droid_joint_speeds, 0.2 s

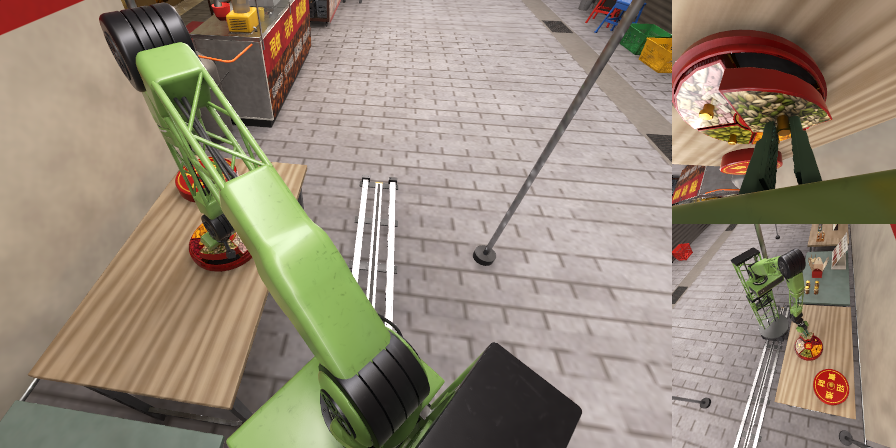R joints 4 58 128 -10 -37 -2, 787 -30 894, 50 6 -86, -13 99 0, 17. Torso joints 863. Base. Camera -3 141 1782, 48 -46 -75, -69 -72 0

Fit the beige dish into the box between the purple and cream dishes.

[0.01, 0.01, -0.02, -0.06, 0.03, 0.04, 1.00, 0.000, 0.000, 0.000, 0.00]
